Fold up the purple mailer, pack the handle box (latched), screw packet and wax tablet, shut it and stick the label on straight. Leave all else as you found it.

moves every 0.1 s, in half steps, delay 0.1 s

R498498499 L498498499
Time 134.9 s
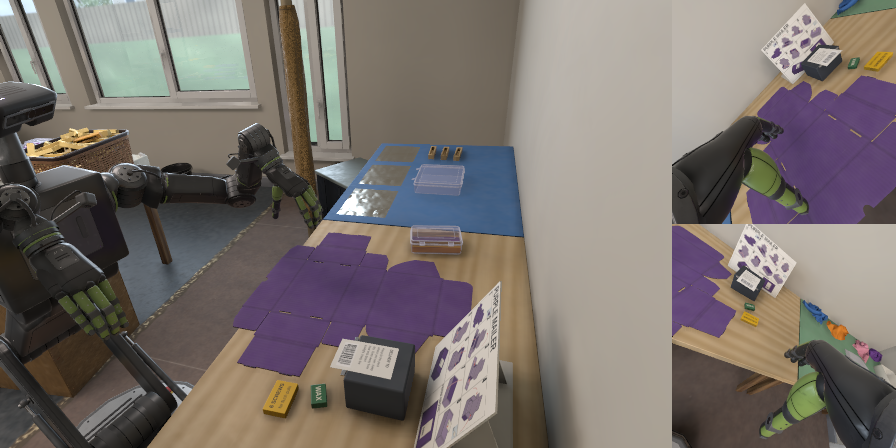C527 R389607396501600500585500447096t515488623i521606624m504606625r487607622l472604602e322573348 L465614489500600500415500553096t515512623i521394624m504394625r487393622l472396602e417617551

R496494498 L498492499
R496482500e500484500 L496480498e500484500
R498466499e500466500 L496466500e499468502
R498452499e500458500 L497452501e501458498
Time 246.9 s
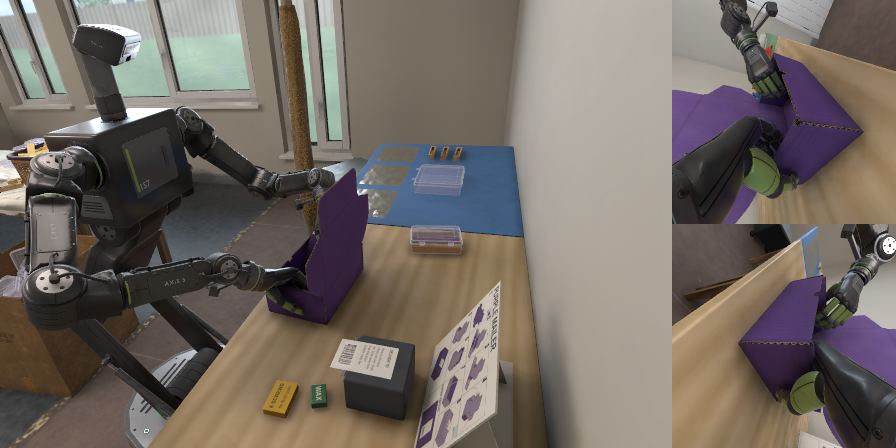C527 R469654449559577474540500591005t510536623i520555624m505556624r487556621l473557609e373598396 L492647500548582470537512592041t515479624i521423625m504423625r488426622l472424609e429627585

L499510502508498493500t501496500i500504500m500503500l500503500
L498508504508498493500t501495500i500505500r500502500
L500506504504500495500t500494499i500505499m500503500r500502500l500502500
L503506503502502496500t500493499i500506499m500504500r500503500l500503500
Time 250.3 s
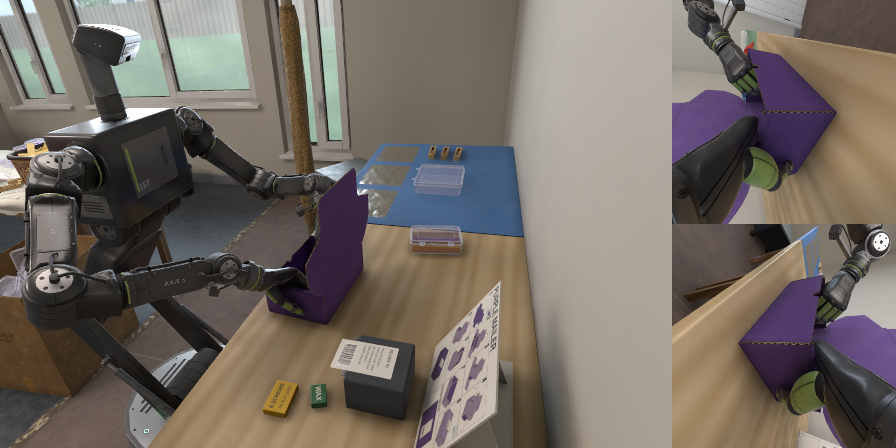C527 R469654449559577474540500591005t510536623i520555624m505556624r487556621l473557609e373598396 L494652503559576474540500591006t514461622i522439624m504440624r488440621l472440609e426628588

L500544500t503485494i500507498m500502500r500501500
Rr501497499 Lt503485494i500506498r500501500
Lt503485494i500505498
L501540503t504486495
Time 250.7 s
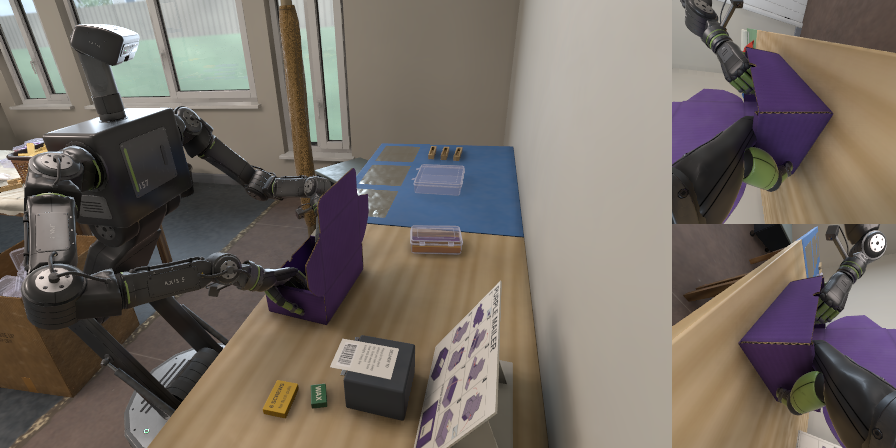C527 R469654449559577474541500591005t510536623i520556624m505556624r487556621l473557609e374598396 L494653503559577474540501592005t513462622i521443624m504442624r487441621l472440609e426628587

L501540503
L502540501t505487496
Li500505499
L501540503
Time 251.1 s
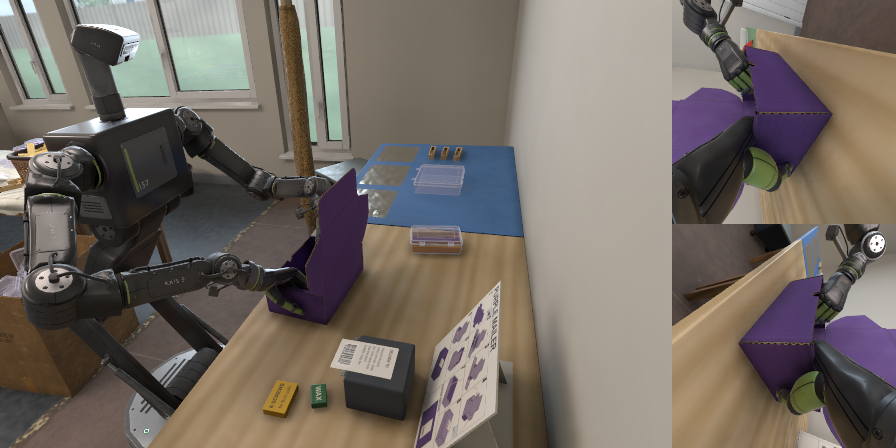C527 R469654449559577474541500591005t510536623i520556624m505556624r488556622l473557609e374598396 L494654503558577475539501592005t512462622i521443624m504442624r487441621l472440609e426628587

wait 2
R498502499t503510497i500496499m500498499r500498499
R499490502t501502500i500499500m500499500r500499500 L501540503
R502486501t500498500i500501500m500501500r500502500l500502500 L501540503
R500484500t499500500r500501500l500501500 L501540503
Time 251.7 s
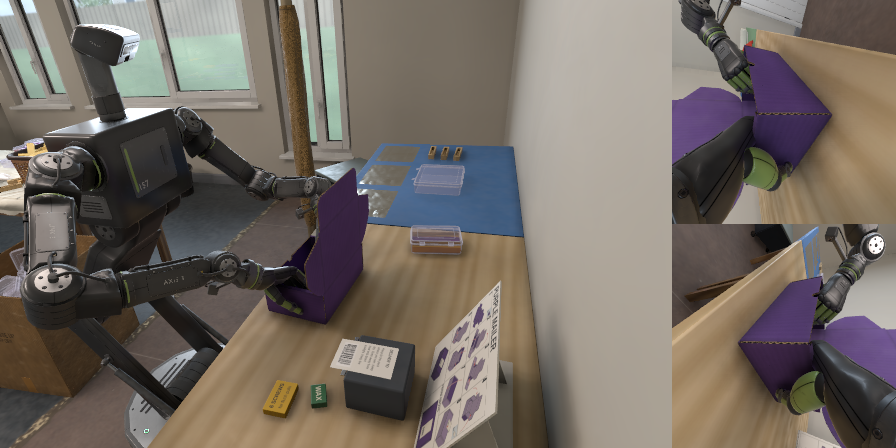C527 R469652449558577474540500591007t510535624i521556624m505557624r488556622l473557609e374597396 L494654503558578475539501592005t512462622i521443624m504442624r487441621l472440609e426628587

R492472503t499498500i500503500m500503500r500503500l500503500
R484462506t500496500i500504500m500504500r500504500l500505500
R489472506t503492500i500510500m500509500r500509500l500508500
Rt504493501i500509501m500508501r500509500l500509500 L501540503
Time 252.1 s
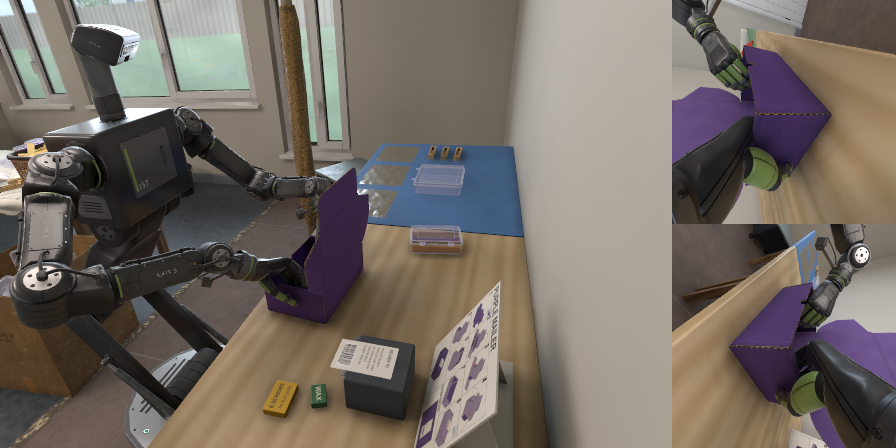C527 R466646450560576475540499592014t510532624i521560624m505561624r488561622l473561609e372595394 L494654503558578475539501592005t512462622i521443624m504442624r487441621l472440609e426628587

Rt504495501i500506501l500508500
hold
Rt502499500 L501540503
hold
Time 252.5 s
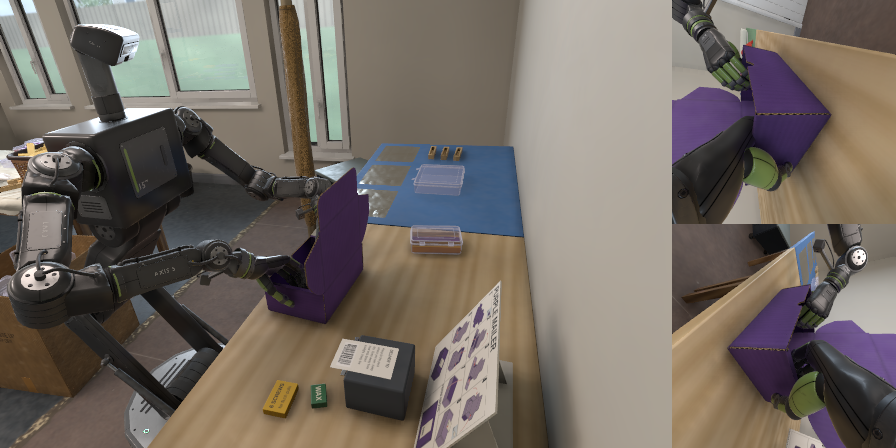C527 R466646450560576475540499592027t514526624i521568625m505568625r488568622l473570609e371595394 L494654503558578475539501592005t512462622i521443624m504442624r487441621l472440609e426628587

R506502501 L501540503
R509504500
R509504500m499501500
hold
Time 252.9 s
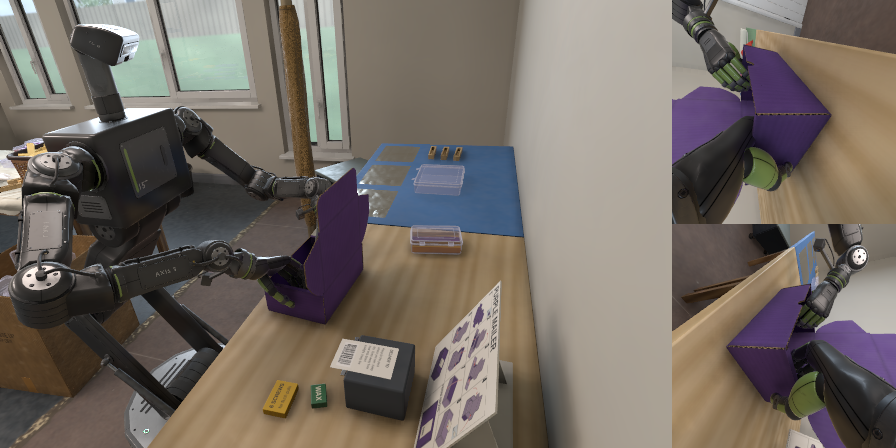C527 R466646450560576475540499592027t515525624i521568625m505568625r488569622l473571609e372595394 L494654503558578475539501592005t512462622i521443624m504442624r487441621l472440609e426628587

hold
L501540503
Re496514505
Re490530508
Re485544513
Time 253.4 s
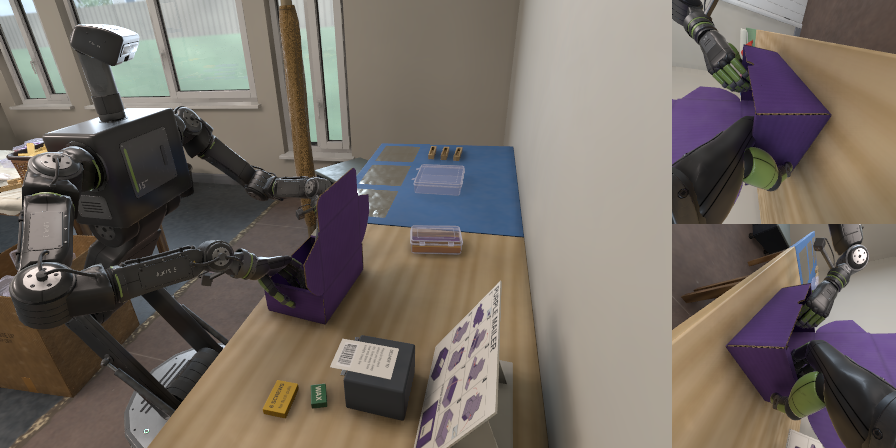C527 R466646450560576475540499592028t515525624i521568625m504569625r488569622l473571609e371598395 L494654503558578475539501592005t512462622i521443624m504442624r487441621l472440609e426628587

Re485548517
Re485546519
Re485548524
Re486550526
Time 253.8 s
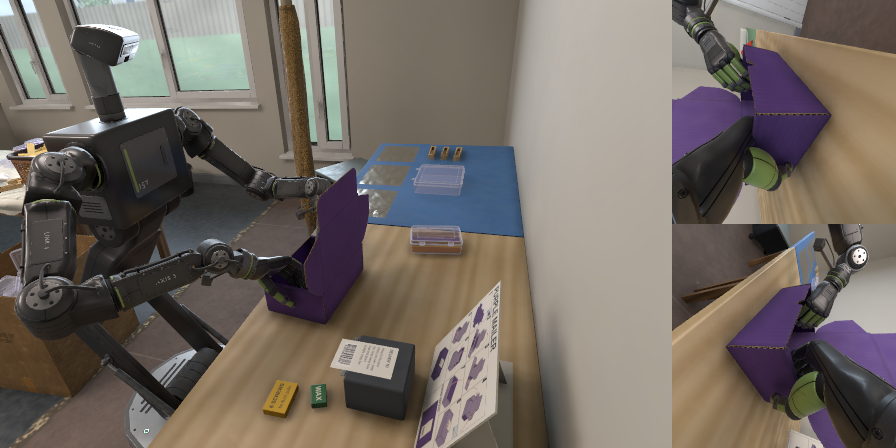C527 R466646450560576475540499592028t515525624i521568625m504569625r488569622l473571609e368606398 L494654503558578475539501592005t512462622i521443624m504442624r487441621l472440609e426628587

Re487550529
Re489548533
Re490542531
hold
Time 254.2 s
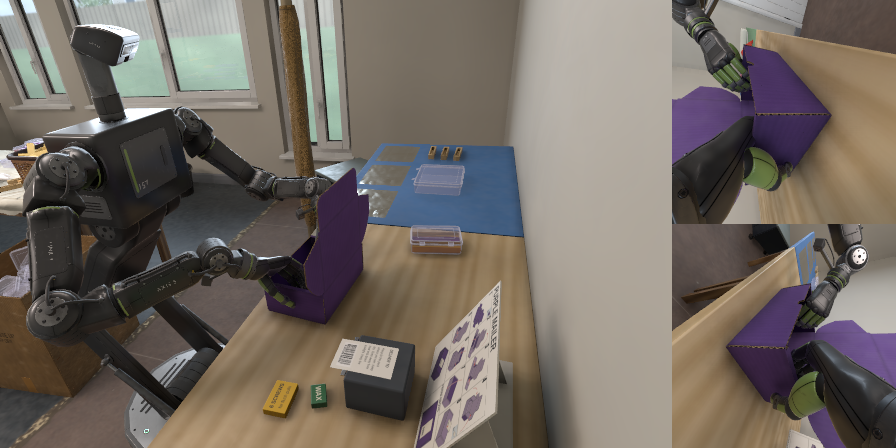C527 R466646450560576475539499592028t515525624i521568625m504569625r488569622l473571609e365616404 L494654503558578475539501592005t512462622i521443624m504442624r487441621l472440609e426628587

hold
hold
hold
R493484506 L499514502t503493498i500503499m500501500
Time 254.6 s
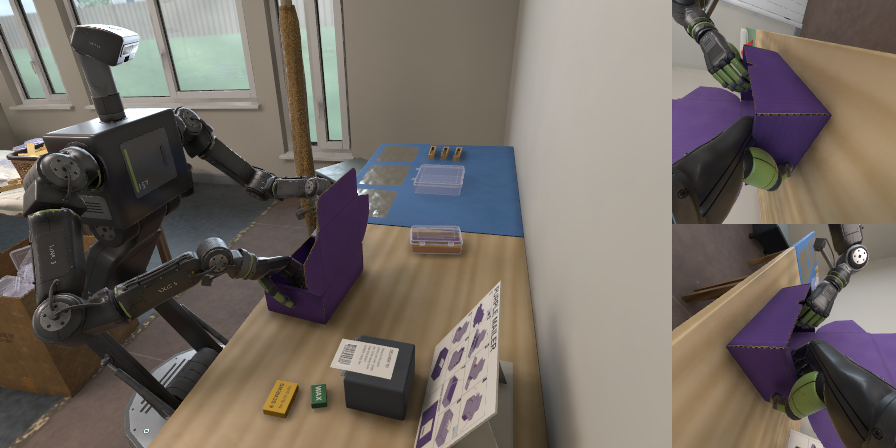C527 R466646450560576475540500592028t515525624i521568625m504569625r488569622l473571609e365619407 L494654503558578475539501592005t512462622i521443624m504442624r487441621l472440609e426628587

R482466510 L499490502t500499500i500501500m500501500r500501500
R475458511 L499484502t500502500i500498500m500498500r500498500l500498500
R472454509t500499500i500501500r500501500l500501500 L497480501t500500499i500499500m500499500r500499500l500499500
R466454506504504502500 L485466504t500502500i500498500m500497500r500497500l500497500
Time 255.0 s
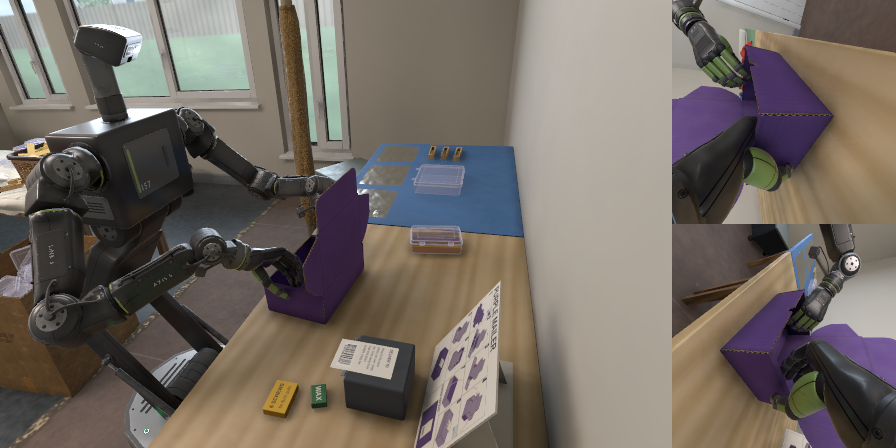C527 R463639451559576475540500592028t515525624i521568625m504569625r488569622l473571609e363618405 L494653503558578475540500592009t512464623i521441624m504440624r487440621l472439609e427628588

R467458500506510505500t500498500i500502500m500502500r500503500l500502500 L475452511t500503500i500496500m500496500r500496500l500495500
R468460492509518509500 L470444513t501509501i500493500m500494500r500492500l500491500
R469462486513526510500t500497500i500503500m500504500r500503500l500503500 L467444514t502508502i500494501m500494501
R470466480517528512500 L467446520t502506501i500495501
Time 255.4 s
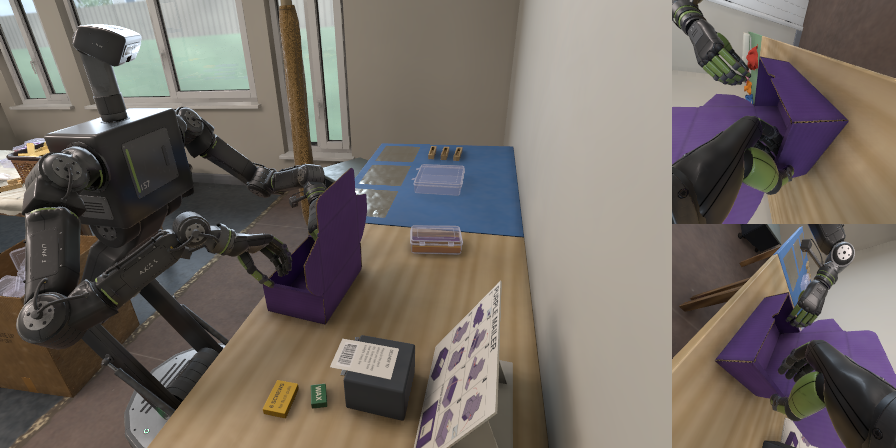C527 R456630451553580473549496587031t515524624i521570625m504570625r488571622l473573609e361615402 L489643505559577474540500591020t513470623i521436624m504435624r487434621l472432609e427626591

R469468477517528512500t500496500i500504500m500503500r500503500l500504500 L467448524499498502500t502505501i500496501m500496501r500497500l500497500
R468470474516528514500 L470452532498488508500i500497500
R469472472516528514500t500496500i500503500m500503500r500503500l500503500e486492492 L475456541498476514500t501504500i500496500m500496500r500497500l500497500
R470472471517528512500e486492492 L478462547496470518500e487496523
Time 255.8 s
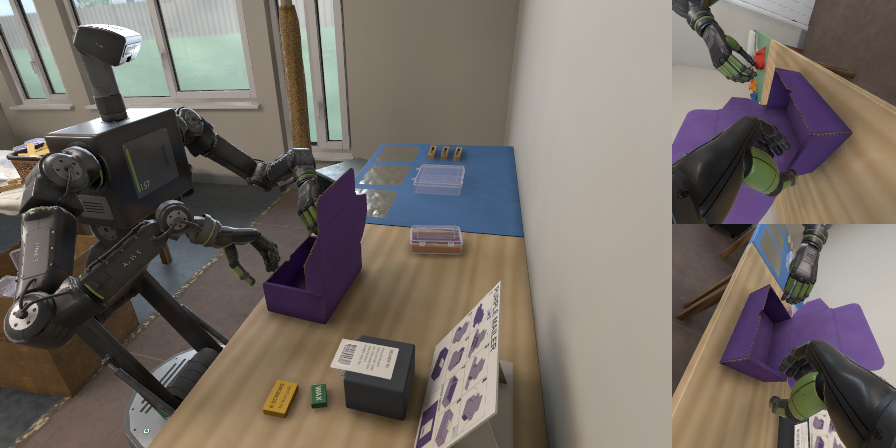C527 R448624445539588474567492574039t515520624i521574625m504574625r488574622l473577609e358613400 L482632511557579477534503594030t515476624i521431625m504431625r487430621l472428609e426624598

R468474470517528512500t500497500i500503500m500503500r500503500l500503500 L483466552495468520500t500503500i500497500m500497500r500497500l500496500e486496525
R470474469514528513500 L484470554497470521500e487494527
R470472469514528513500t501497500i500504500m500503500r500504500l500504500 L484470559498470519500t500503500i500497500m500497500r500497500l500497500
R470474469517528512500 L487476558496470518500
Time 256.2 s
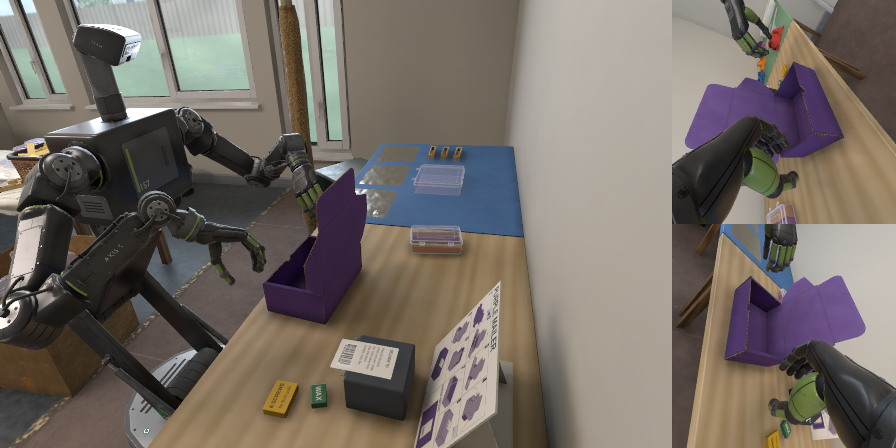C527 R441619438526594478582490556045t514517624i521577625m503577625r488577622l473580609e355610397 L478625523549586487511509599037t515479624i521427625m504427625r487427622l472424609e423623604

R469474468517528512500t500496500i500503500m501504500r500503500l500503500 L487476558496468518500t500504500i500497500m500497500r500497500l500497500
R469474468515526511500t500497500 L486474560498470519500
R469474468514526513500t500496500i500503500m500503500r500503500l500503500 L486474560497470521500t500503500i500497500m500497500r500496500l500497500
R469474468516528514500m500502500 L488474559495468520500t500502500
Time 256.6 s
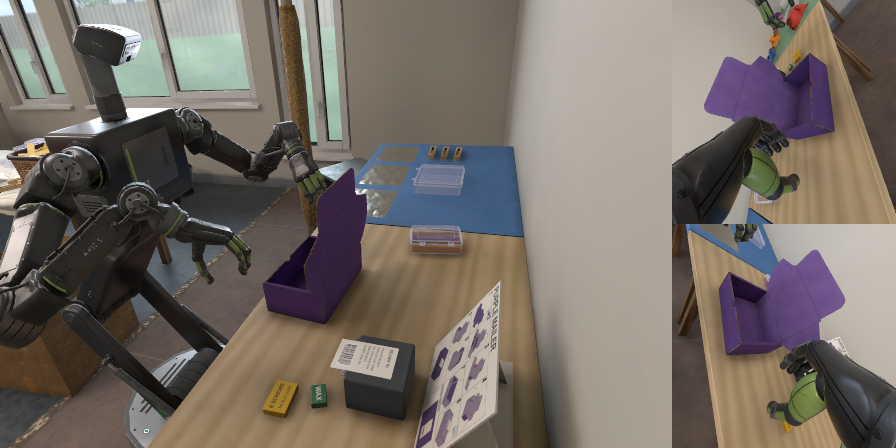C527 R434613431514598486593492537053t515513624i521580625m504581625r488581622l473583609e350606394 L475620537538592495486511598044t515482624i521424625m504424625r487424622l472421609e419620611

R470474469517528512500t500497500i500504500m500503500r500504500l500503500 L488476559496470518500t500503500i500497500m500497500r500497500l500497500
R469474466517528512500 L488476560498470519500
R470476469514526513500 L486476560498470519500t500504500i500497500m500497500r500497500l500497500e487486523
R480484482507516508500 L486474560498470519500
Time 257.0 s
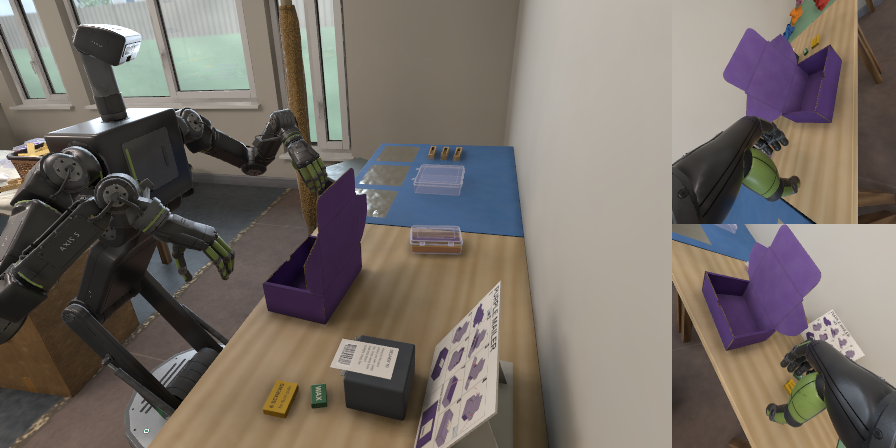C527 R427608425503600497599498516059t515510624i521584625m504584625r488585622l473587609e346600391 L472615550525597500462510592049t515485624i521421625m504421625r487421622l472418609e416616618

L488476560498468519500t500503500i500497500m500497500r500497500l501497500
L487476562495468520500
R499498502500500500500 L488476560495470520500t500503500i500497500m500497500r500497500l500497500
L488476560498470519500
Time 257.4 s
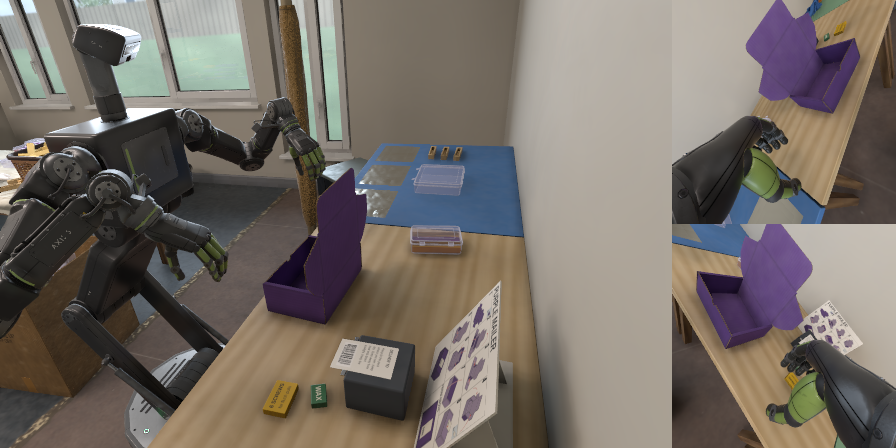C527 R425607423500600499599500511059t515510624i521585625m504584625r488585622l473587609e344599390 L469610563510599500440506580056t515488624i521418625m504418625r487417622l473415609e413613623

L488476556499472517500i500498500e489476524
L490486535499482513500e489482519
L497494512e496490509
L500498500500500500500
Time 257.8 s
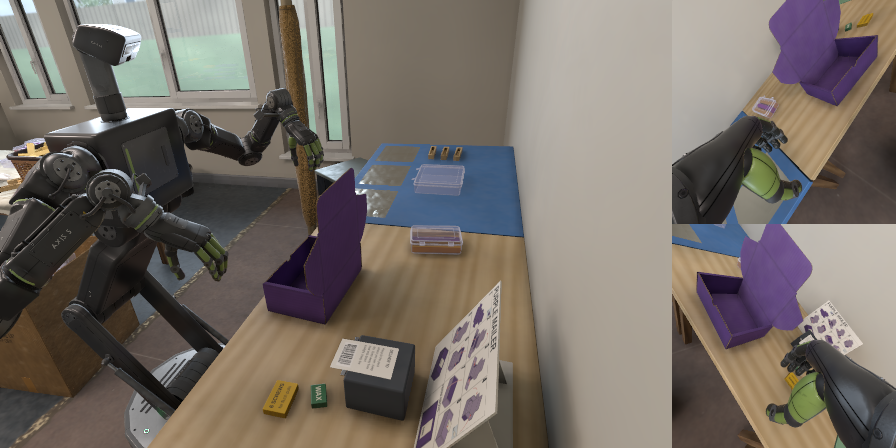C527 R425607423500600500599500511059t515510624i521585625m504584625r488585622l473587609e344599390 L467607573499600500427500568060t515490624i521416625m503416625r487416622l472413609e410609628

hold
L498498499
hold
R496498498
R494496499
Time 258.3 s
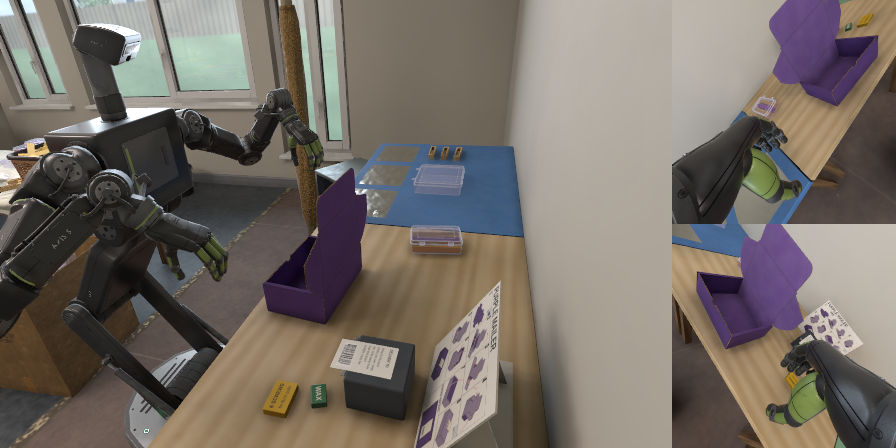C527 R425607423500600500599500511059t515510624i521585625m504584625r488585622l473587609e344598390 L467607573500600500427500569060t515490624i521416625m503416625r487416621l472413609e410609628

R494496499
hold
hold
hold
B504500498
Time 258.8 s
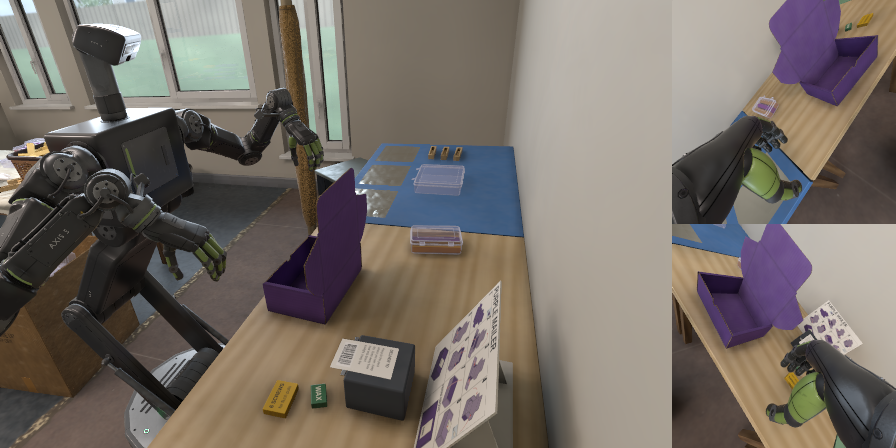C527 R425606423500600499599500511059t515510624i521585625m504584625r488585622l473587609e344598390 L467607573500600500427500569060t515490624i521416625m503416625r487416621l472413609e410609628

B513501493
B523503488
B534504483
B543504479
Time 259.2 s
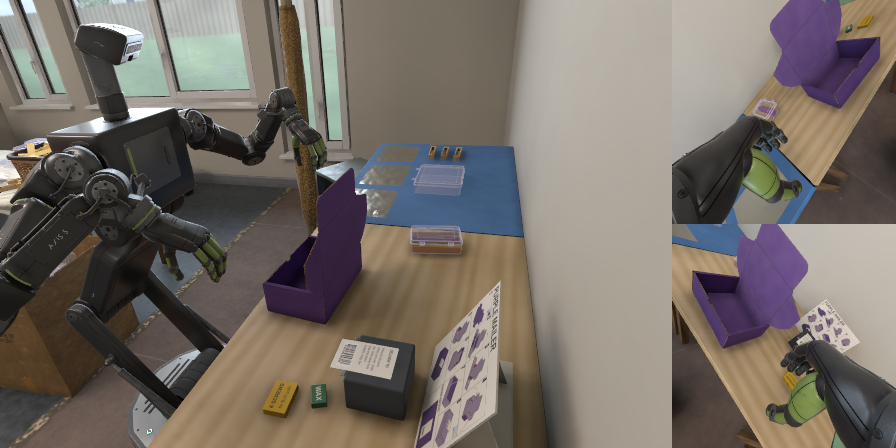C527 R427606421501600499600499509059t515510624i521585625m504584625r488585622l473587609e346598389 L472606569500600499429501570060t515490624i521416625m503416625r487416621l472413609e417609626

B549504475
B554505473
B558505471
B559505470
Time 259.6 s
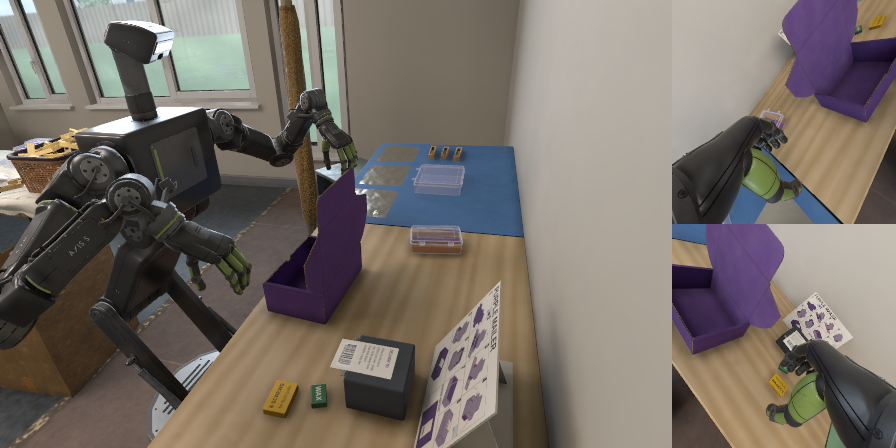C527 R441606410500600499600500502059t515510624i521585625m504584625r488585622l473587609e357598385 L497607555500600500434500575060t515490624i521416625m503416625r487416621l472413609e445609616

B558505470
B555505472
B550504475
B543503478
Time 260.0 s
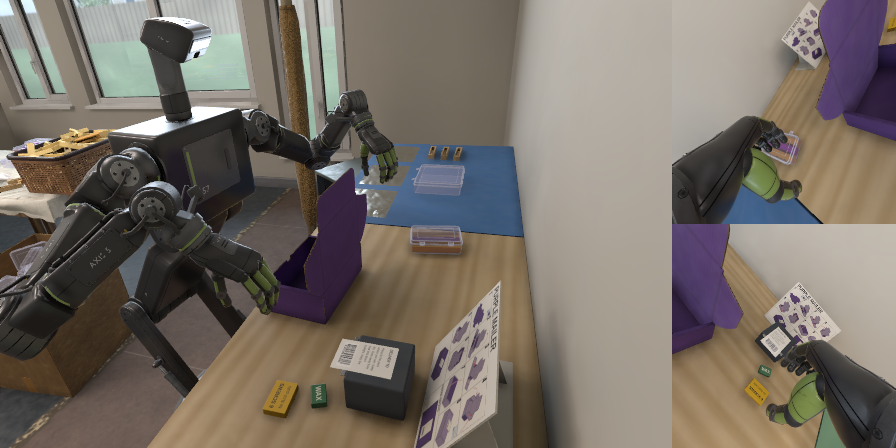C527 R456607396500600499600500493059t515510624i521585625m504584625r488585622l473587609e370598379 L525607535499600500441500581060t515490624i521416625m503416625r487416621l472413609e478609600

B536503482
B526503487
B516502492
hold
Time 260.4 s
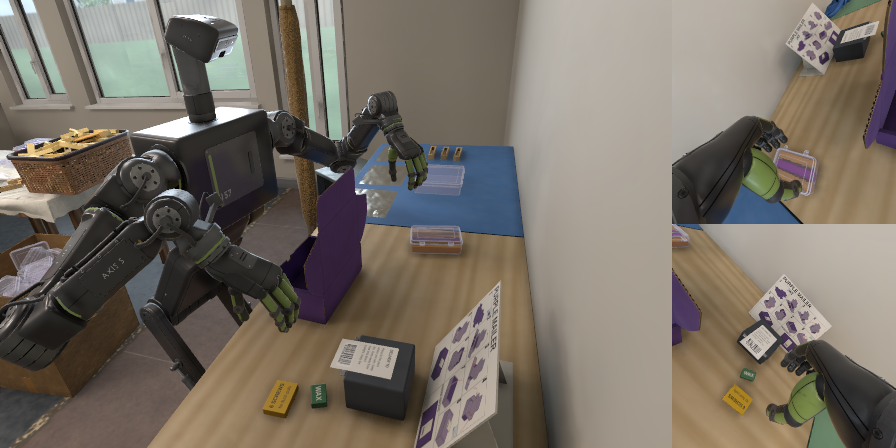C527 R465607386500600500599500487059t515510624i521585625m504584625r488585622l473587609e377598374 L541607522499600500446500584060t515490624i521416625m503416625r487416621l472413609e498609589

hold
hold
hold
hold
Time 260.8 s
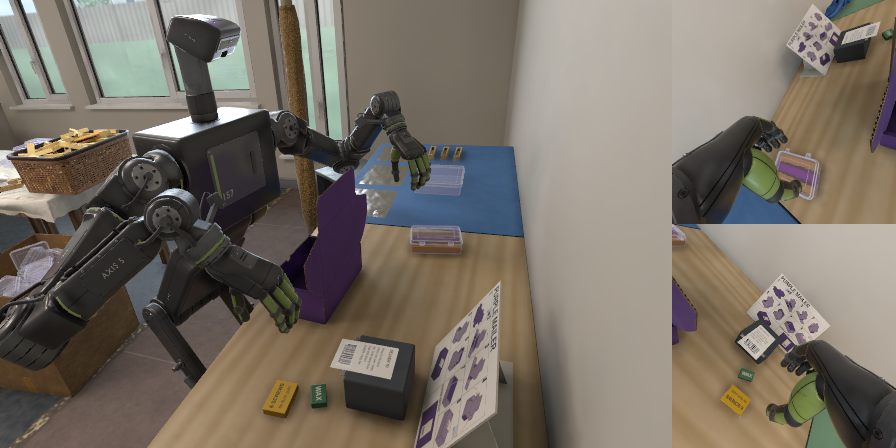C527 R464606386500600499599500487059t515510624i521585625m504584625r488585622l473587609e378598374 L541606521500600500446500584060t515490624i521416625m503416625r487416621l472413609e500609588

hold
hold
hold
L497496501
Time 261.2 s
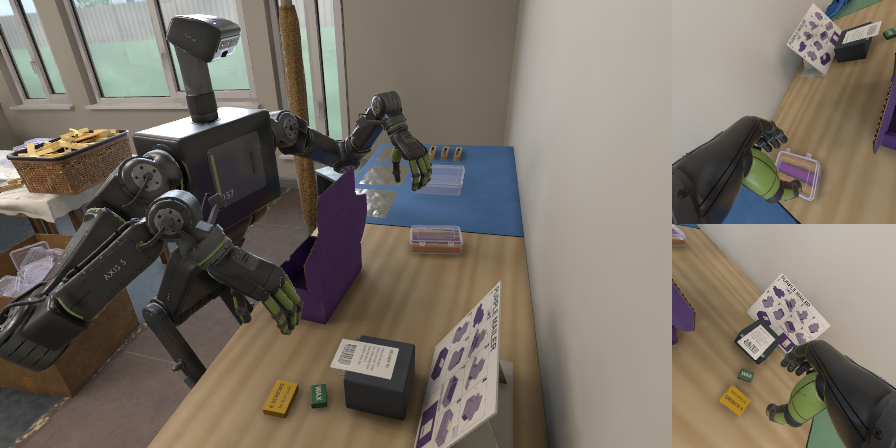C527 R465607386500600500599500487059t515510624i521585625m504584625r488585622l473587609e378598373 L542607521500600500446500584060t515490624i521416625m503416625r487416621l472413609e500609588

L504484500
L512474499500504500500t500504500i500497500m501496500r500496500l501499501
L525488498500514500500
L535512496500522500500t500505500i500495500m500495500r501495500l500495499
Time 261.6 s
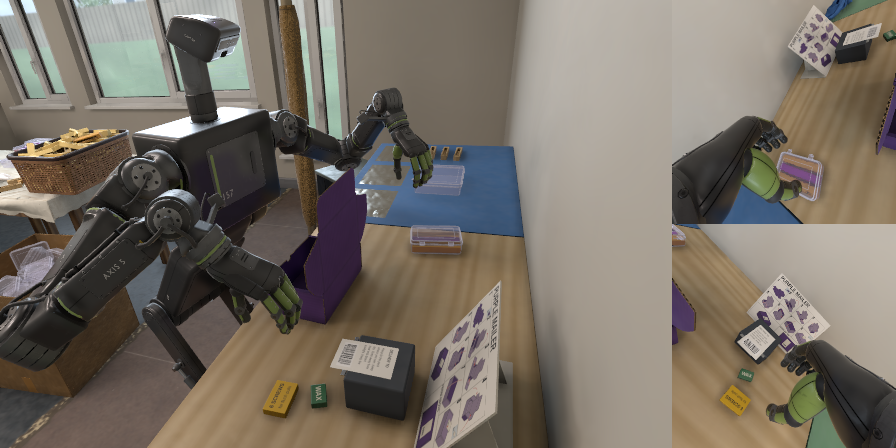C527 R465606386500600499599500487059t515510624i521585625m504584625r488585622l473587609e378598374 L543604521500600500447500585061t515491624i521415625m504415625r487415622l472413609e502606588

L537522497500524500500t500504500i500496500m500496500r501496500
L537524497498526499500t500505500i500495500m500495500r500495500l500494498
L535524496498526499500t500504500i500496500m500496500r500496500
L535526496501526498500t500505500i500495500m500495500r500495500l500496498
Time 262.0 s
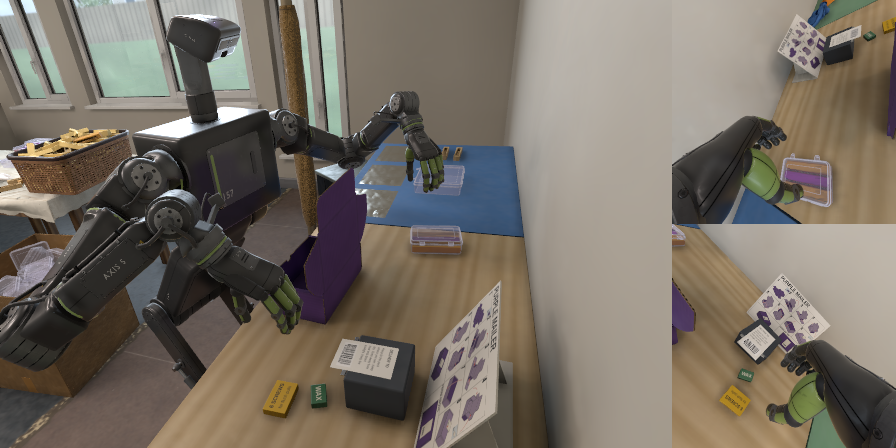C527 R465606386500600499599500487059t515510624i521585625m504584625r488585622l473587609e378598374 L552608520499600500463500593073t515497624i521410625m504409625r488409622l472408608e505605586

L535526496501526498500t500505500i500495500m500496500r500496500l500496498
L533526495498526499500t501505500i500495500m500495500r500495500l500495498
L533526495498524499500t501504500i500496500m500495500r500496500
L534526498501524498500t500505500i500495500m500494500r500494500l499494497
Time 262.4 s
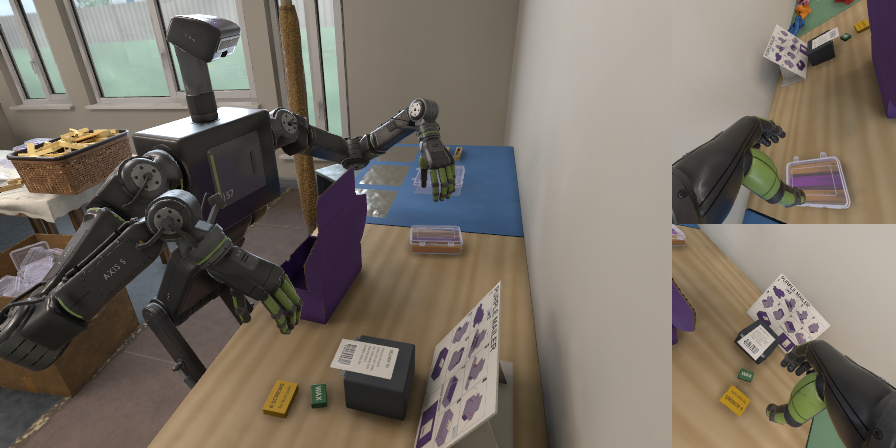C527 R465606386500600499599500487059t515510624i521585625m504584625r488585622l473587609e378598374 L560614519499600500483500598085t515503624i521403626m504404625r488403622l473405607e509605582

L532526497501526498500t500504500l499495498
L530528496500526500500t500505499i500496499m500495500r500495500l499495497
L530528496500526500500i500497499m500496500r500496500
L529530498499526497500t500505498i500495498m500494499r500495499l500495497
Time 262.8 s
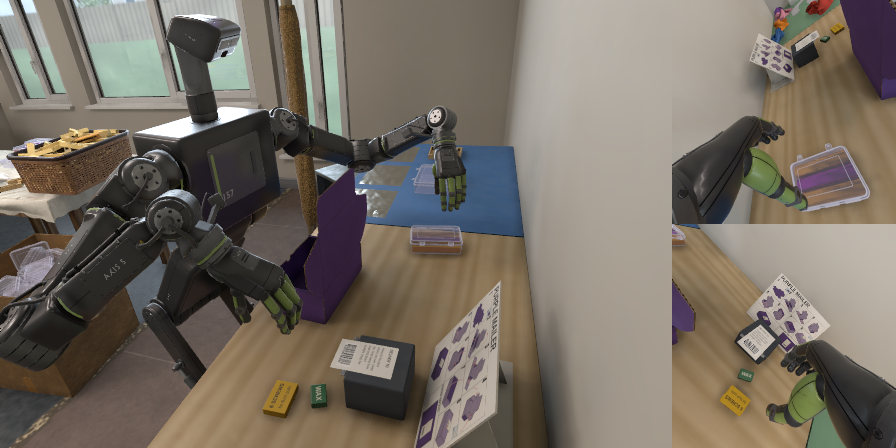C527 R465606386500600499599500487059t515510624i521585625m504584625r488585622l473587609e378598374 L567621518499600500502500600096t515509624i522398625m504397625r488397622l472399604e514604575

L525534498499524497500t500504498r500496499
L521536498500520500500t500503499
L512540499500512500500t500505498i500496498m500496498r500496498l500497498
L503540499l500497498
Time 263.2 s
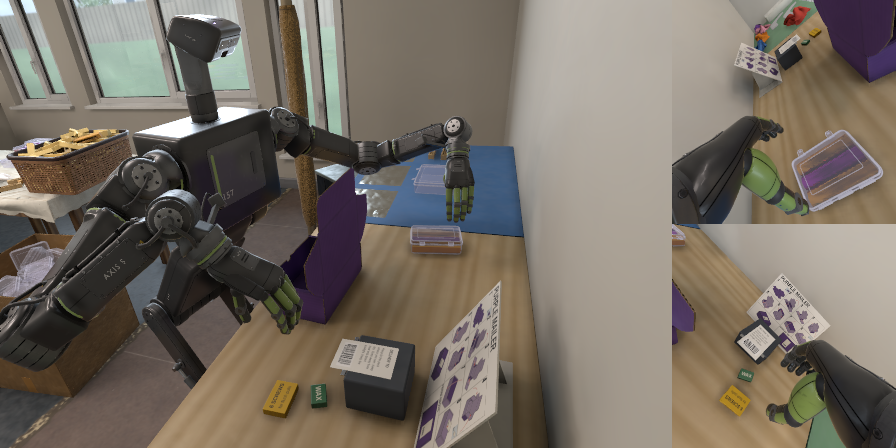C527 R465606386500600499599500487059t515510624i521585625m504584625r488585622l473587609e378598374 L574629517500600500520500598096t515514622i522393623m504392625r487392621l472394601e518604568

L499524502
L499506502501500498500
hold
hold
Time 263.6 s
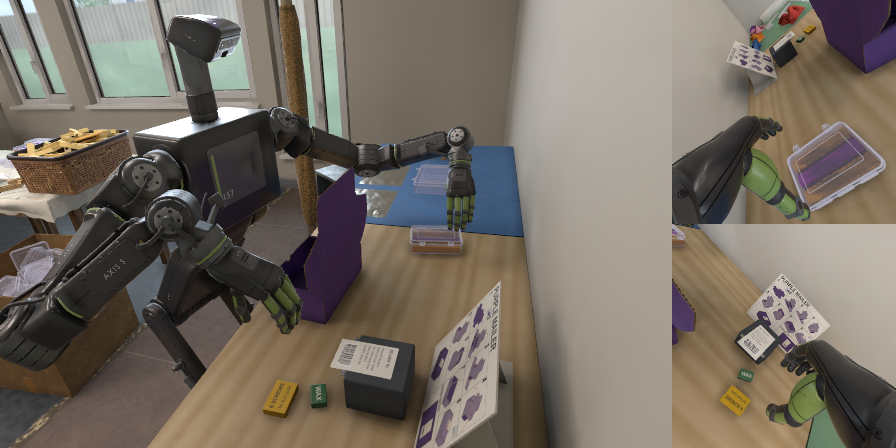C527 R465606386500600499599500487059t515510624i521585625m504584625r488585622l473587609e378598374 L574634517500600500522500598096t515517621i522390622m504389623r487389619l472391599e518606568

L491518516500498500500
L487542529500494500500
L489558528500494500500
L492558516500494500500
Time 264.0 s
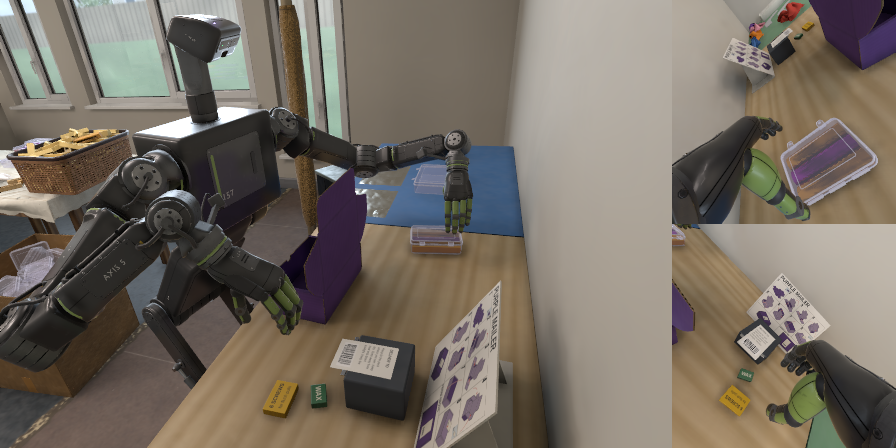C527 R465607386500600500599500487059t515510624i521585625m504584625r488585622l473587609e378598373 L573639520500600500520500598096t515517621i522390622m504389623r487388619l472391599e515607571

L496548505
L497532501
L498524499
L497520501
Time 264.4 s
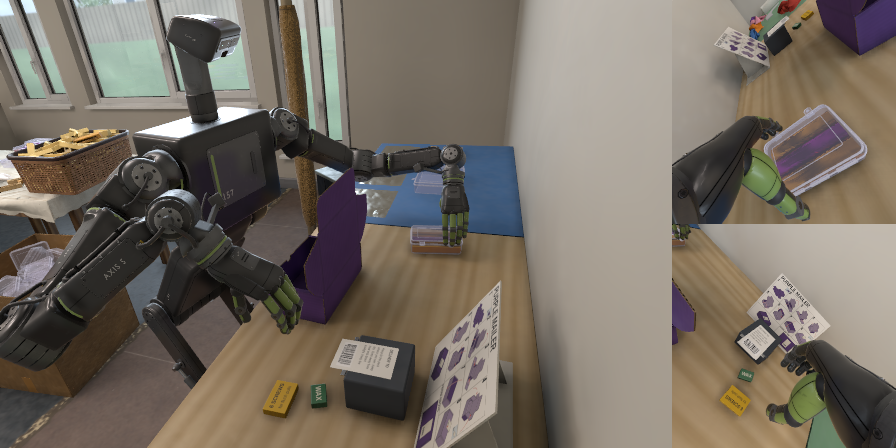C527 R465606386500600499599500487059t515510624i521585625m504584625r488585622l473587609e378598374 L573650522500600500518500598096t515517621i522390622m504388623r487388619l472391599e512611571

L497492501
L493462501i499500500
L466456506
L432470513
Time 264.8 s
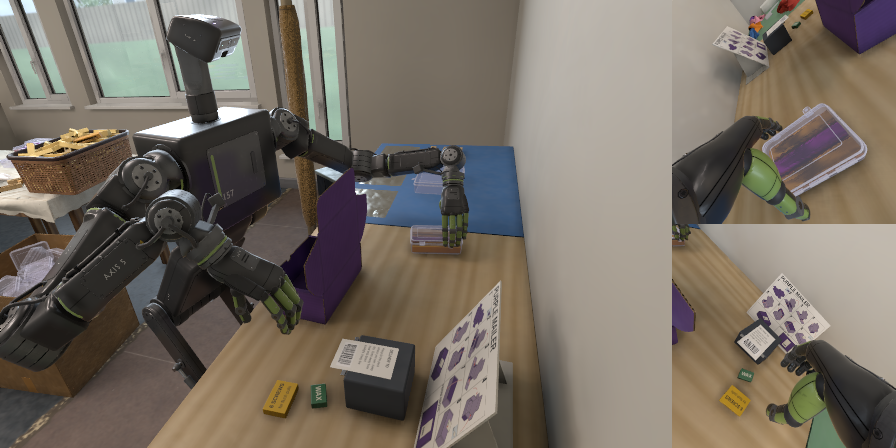C527 R465606386500600499599500487059t515510624i521585625m504584625r488585622l473587609e378598374 L572649522500600500518500598096t515518621i521389622m504388623r487388619l472391599e512611572

L418490515
L424510516
L454522510
L484528501
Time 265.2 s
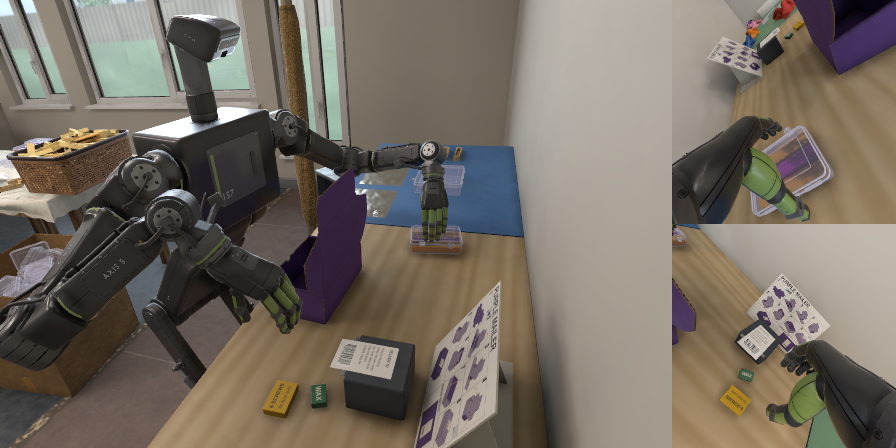C527 R465606386500600499599500487059t515510624i521585625m504584625r488585622l473587609e378598374 L557646525500600500518500598096t515518621i521389622m504388623r487388619l472391599e501612584

L498528499
L503528499t500497501i500502501m500501500r500503502l500503502
L515518496t500493502i500505502m500502501r500506502l500506504
L528506493t500490503i500507503m500503501r500506502
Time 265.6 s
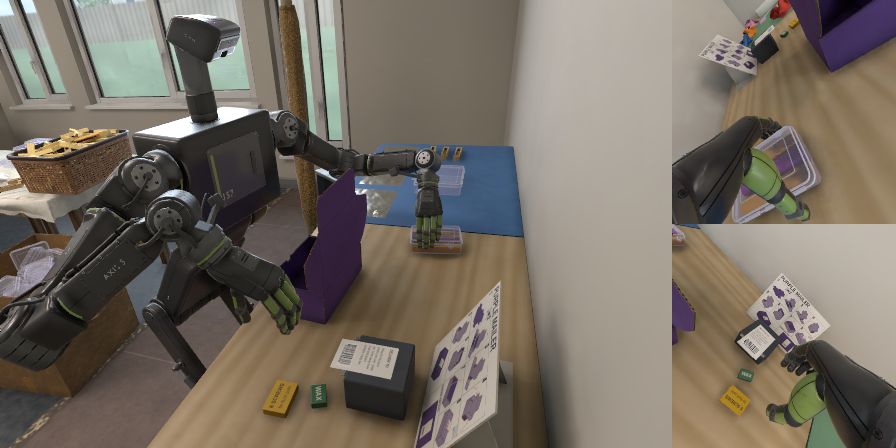C527 R465607386500600500599500487059t515510624i521585625m504584625r488585622l473587609e378598374 L555653525500600500518500598096t515517621i521388621m504388623r487389619l472391599e499614584

L532504493t500494502i500505502
L530504492t500496501
L520504496
Lt499496501
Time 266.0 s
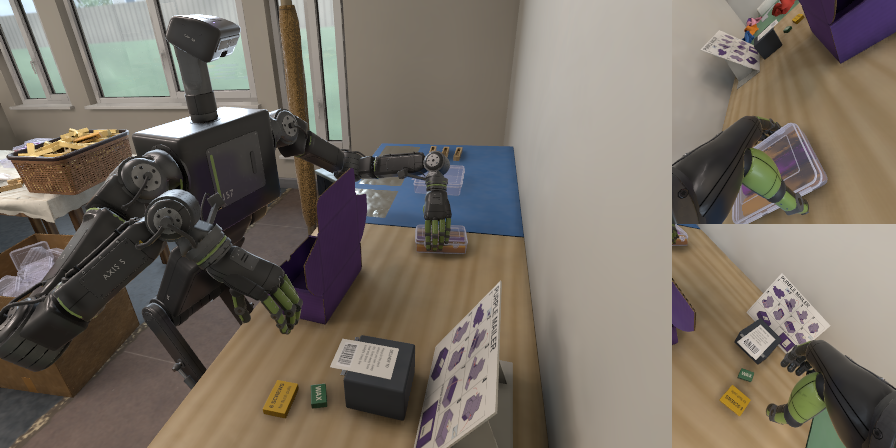C527 R465606386500600499599500487059t515510624i521585625m504584625r488585622l473587609e378598374 L562654523500600500518500598096t516512622i521391623m504391624r487395621l472397603e504614578

L500502500t499496501i499505501m500501500r500501500
Li499505502
hold
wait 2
L498460499
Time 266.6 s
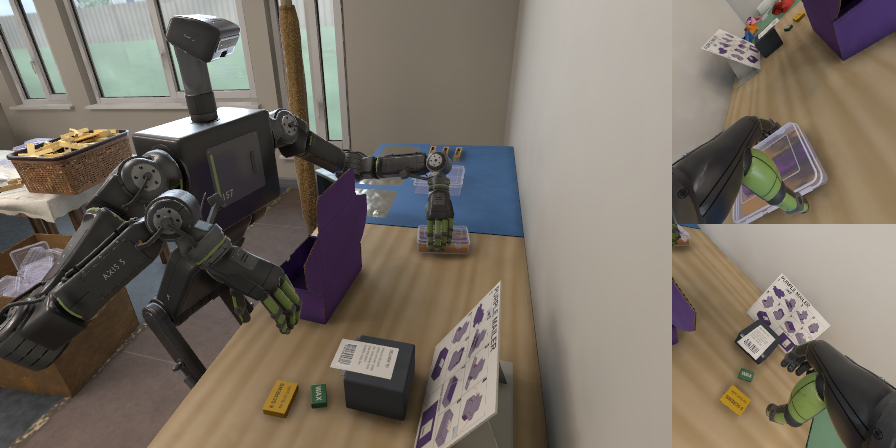C527 R465606386500600499599500487059t515510624i521585625m504584625r488585622l473587609e378598374 L562654523500600500518500598096t516511623i522390622m504392624r488396621l472397603e504614578

L495416496500498500500
L489396491501490498500t499491503i500510503m500506502r500506500l500505503
L477398483500480500500t500490503m500507502
L471400478500476500500t500489503i500508502m500508502r500507500l501505503
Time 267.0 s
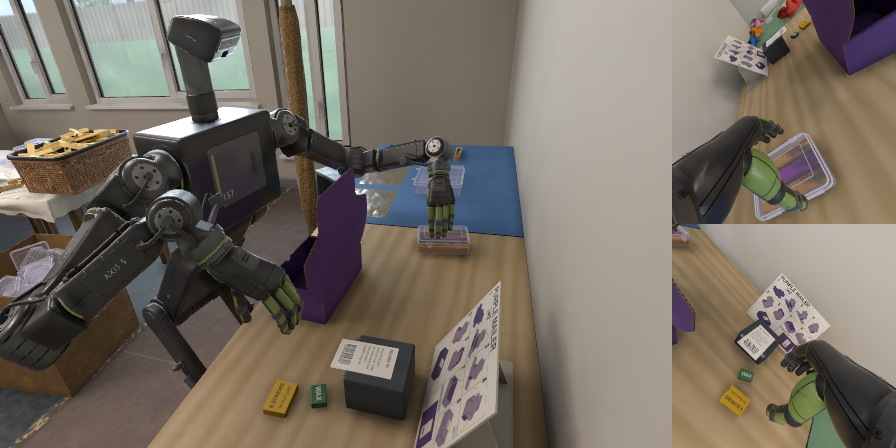C527 R465607386500600499599500487059t515510624i521585625m504584625r488585622l473587609e378598374 L562640522500600500515500599096t515507624i521397625m504393624r488397621l472398604e506610581

L474424479500480500500t500498499i500504499m500505500r500505500l501503501
L486462487i500502499m500504499l500503501
L497490497499496502500i500501499m500504499
L499500502t500499500i500502500m500502500
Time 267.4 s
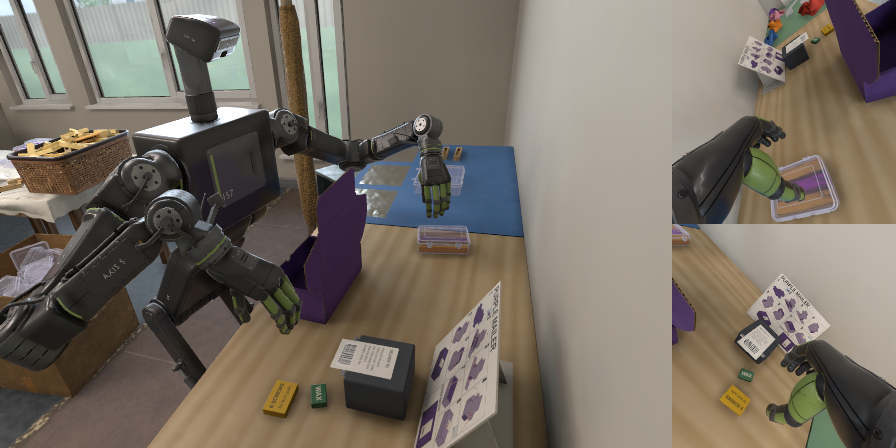C527 R465606386500600499599500487059t515510624i521585625m504584625r488585622l473587609e378598373 L557624518500600500501500600082t515500625i521405625m504402625r488405621l473407608e507606583

Lt500500499i500501500m500503501
Lt501500500
Lt500504500i500497500m500499500r500497500l500494498
L505504504500502500500
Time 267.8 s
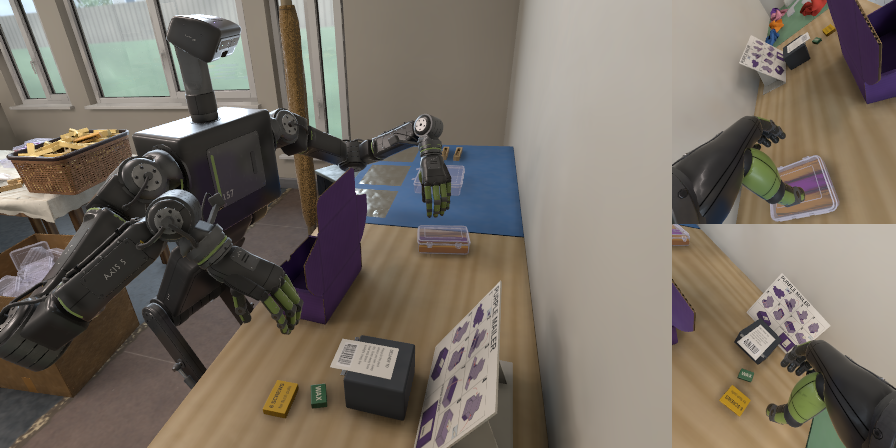C527 R465606386500600499599500487059t515510624i521585625m504584625r488585622l473587609e378598374 L557625518500600500500500600080t515500624i521406625m504405626r488405621l473408608e507607583

L516514508500506500500t500502500r500498500
L522520510500508500500t500503500i500497500m500496500r500496500l499495498
L524520511500508500500t500502500m500497500r500497500
L522520510501508498500t500505500i500495500m500494500r500495500l499494497
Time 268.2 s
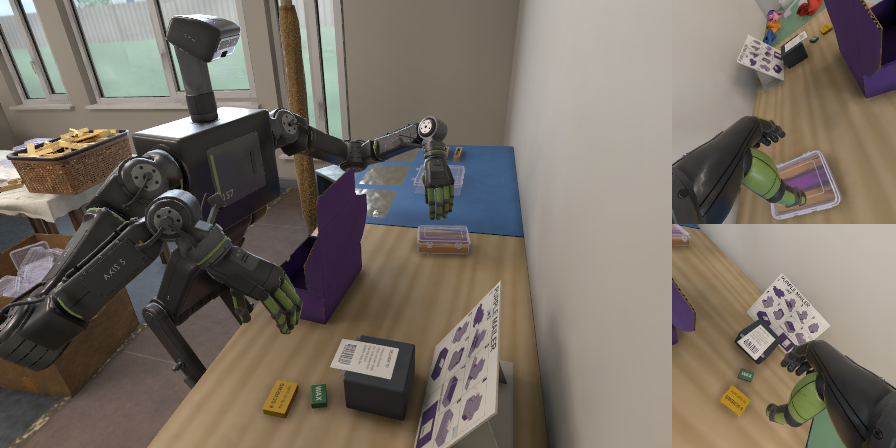C527 R465606386500600499599500487059t515510624i521585625m504584625r488585622l473587609e378598374 L560628519499600500504500600087t515504624i521402625m504403625r488402621l473403606e508607582

L520522509501508498500t500502500i500498500m500498500r500498500l500497499
L517524510498508499500t500505499i500496499m500495500r500495500l500496498
L514526508500508500500t500502499i500498499m500497500r500497500l500498499
L509528504501508498500t500506498i500494498m500494499r500494499l500495497
